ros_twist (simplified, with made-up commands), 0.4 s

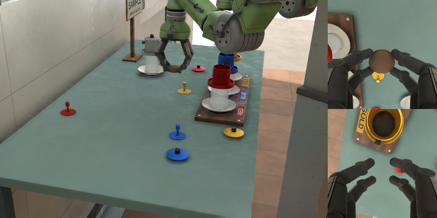R 458 -236 179, 0 0 -100, 56 83 0, 25, tips 18 -20 146, 18 21 147, -18 20 146, -18 -20 147. L 371 127 142, 1 1 -100, 83 56 1, 29, tips 19 22 146, 18 -23 146, -18 -24 146, -18 22 146. Base. Camera -510 994 557, 66 -62 -42, -68 -74 2

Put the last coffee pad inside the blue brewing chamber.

right_twist: {linear: {x: 0.000, y: 0.000, z: 0.000}, angular: {x: 0.00, y: 0.00, z: 0.00}}
right_gripper: {position: 0.025}
right_thumb: {thumb_x: 0.000, thumb_y: 0.000, thumb_z: 0.000}
right_index: {index_x: 0.000, index_y: 0.000, index_z: 0.000}
right_middle: {middle_x: 0.000, middle_y: 0.000, middle_z: 0.000}
right_ring: {ring_x: 0.000, ring_y: 0.000, ring_z: 0.000}
left_twist: {linear: {x: -0.062, y: -0.213, z: 0.080}, angular: {x: 0.00, y: 0.00, z: 0.00}}
left_gripper: {position: 0.014}
left_thumb: {thumb_x: 0.000, thumb_y: 0.000, thumb_z: 0.000}
left_index: {index_x: 0.000, index_y: 0.000, index_z: 0.000}
left_middle: {middle_x: 0.000, middle_y: 0.000, middle_z: 0.000}
left_ring: {ring_x: 0.000, ring_y: 0.000, ring_z: 0.000}
cmd_vel: {linear: {x: 0.000, y: 0.000}, angular: {z: 0.000}}
